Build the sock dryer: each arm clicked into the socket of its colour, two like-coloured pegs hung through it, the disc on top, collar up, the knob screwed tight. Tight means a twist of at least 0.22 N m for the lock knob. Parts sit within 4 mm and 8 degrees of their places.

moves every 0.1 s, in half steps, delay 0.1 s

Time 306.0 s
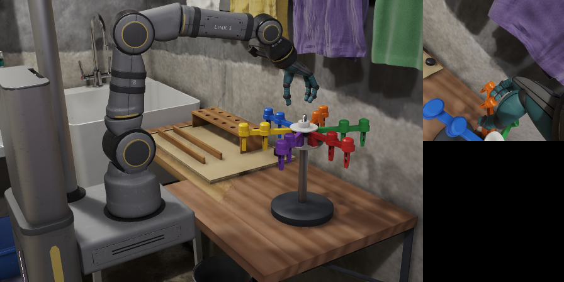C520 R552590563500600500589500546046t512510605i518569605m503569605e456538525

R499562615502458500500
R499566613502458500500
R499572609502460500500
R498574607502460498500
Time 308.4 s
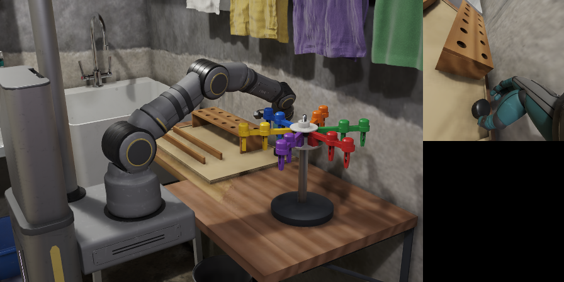C520 R551646634501600500518500598047t512510605i518569605m503569605e495573557

R500510498
R500522498502500502500
R500532498
R500530500
R500520500500502500500
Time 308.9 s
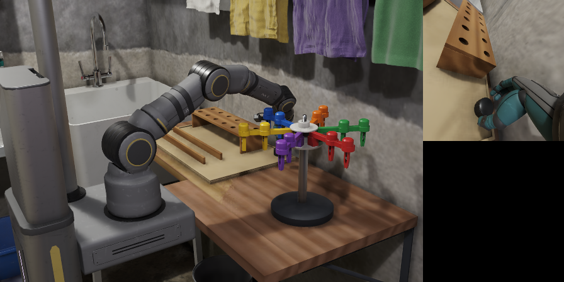C520 R550649634500600500518500598047t512510605i518569605m503569605e496574557

hold
R500502498
hold
hold
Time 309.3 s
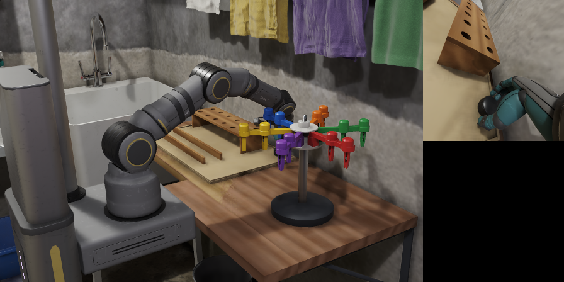C520 R550652634500600500519500598047t512510605i518569605m503569605e496576557

Rt500503500i499497500m500497500
Rt500505500i499495500m500495500
Rt500505500i500495500m500495500
Rt500505500i500495500m500495500
Rt500504500i500496500m500495500
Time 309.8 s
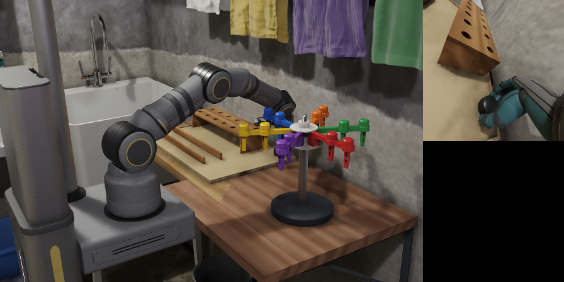C520 R550652634500600500519500598037t512514605i518564605m503564605e496576557

Rt500504500i500496500m500494500
Rt500505500i500496500m500494500
Rt500501499i500500501m500499499
Rt501511498i500495499m500497499
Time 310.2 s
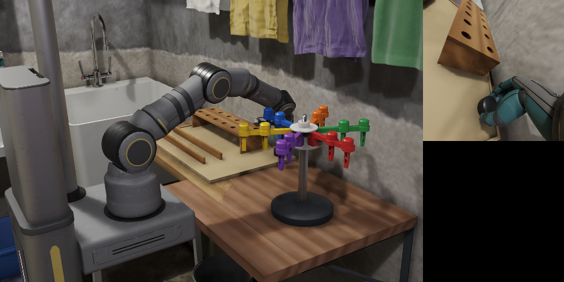C520 R550652634500600500519500598031t513516605i518561606m503559606e496576557

Rt502521494i500488496m500494497
R500494498t502527492i499483495m500491497
R500472498
R500444498t502526491i499483495m501490497
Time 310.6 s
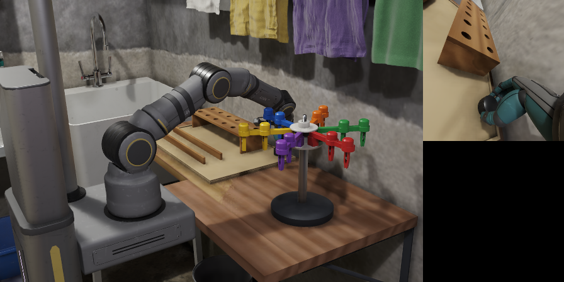C520 R550652634500600500519500598028t513519604i517560605m503559605e496576557

R501416494
R500402486500498500500
R500406454500494500500
R503414422500492500500
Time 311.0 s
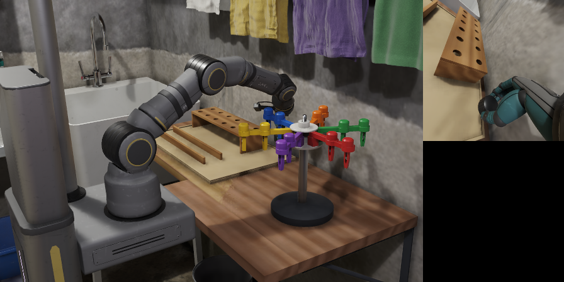C520 R550637632500600500518500598028t513520604i517560605m504560605e494570556

R504422398500490500500
R503426389500488500500
R501428389500486502500
R501428387500486502500
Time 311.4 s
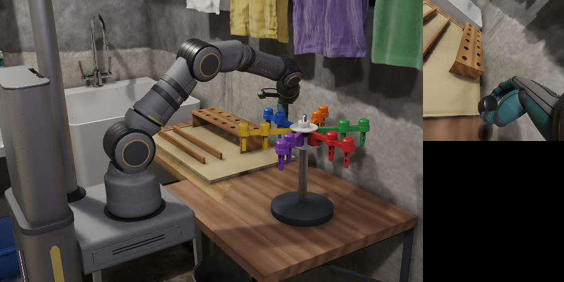C520 R551624615500600501512499599028t513520604i517560605m504560605e490559545

R501430387500488502500
R503430387500488500500
R503430387498488500500
R503428387498488500500
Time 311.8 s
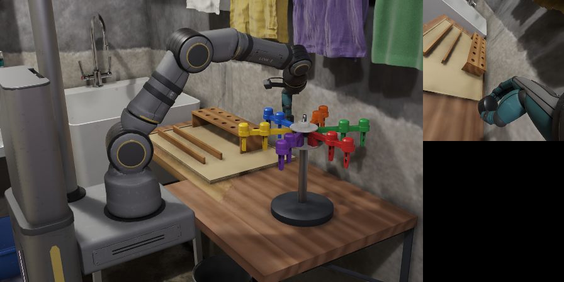C520 R551611595500600501505499600028t513520604i517560605m504560605e485551534

R501430385498488502500
R501432385500488502500
R504434383500488502500
R504434383500488500500
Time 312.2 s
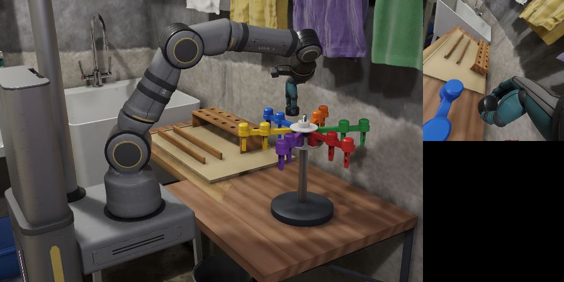C520 R551599575500600500497500600028t513520604i517560605m504560605e481547527

R504436383500486500500
R504440381500486500500
R504444379498486502500
R504454383498488502500
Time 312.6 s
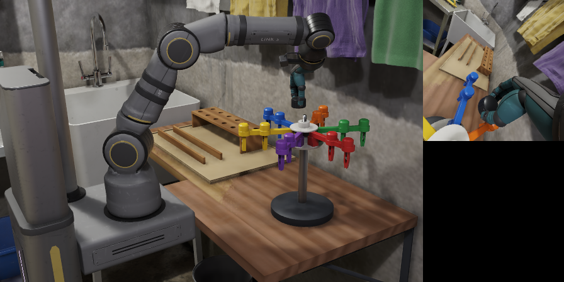C520 R552588555501600501489499599028t513520604i517560605m504560605e480546522

R502484407500490502500
R503514436500494500500
R500522468
R500514488
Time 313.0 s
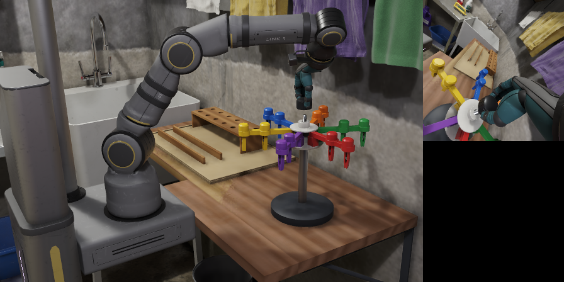C520 R552586539500600501484499599028t513520604i517560605m504560605e482548517

R500504498
hold
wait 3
R502500502
hold
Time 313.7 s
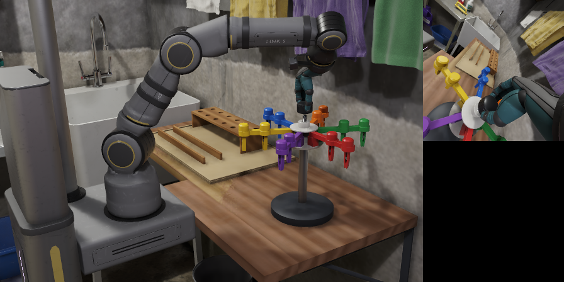C520 R552587538500600500484500599028t513520604i517560605m504560605e482548517

hold
hold
R500508502t501525492
R502518502500498502500
R502524502
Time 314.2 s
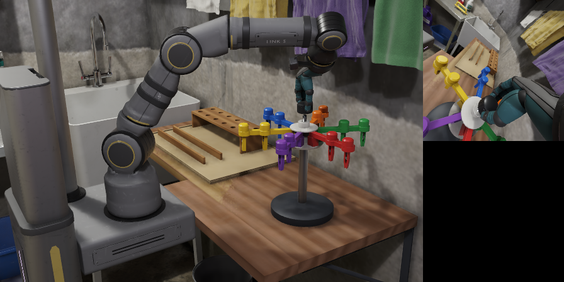C520 R552587539500600500484500599028t512520604i517560605m504560605e482548517

R502526500
hold
R500508500
hold
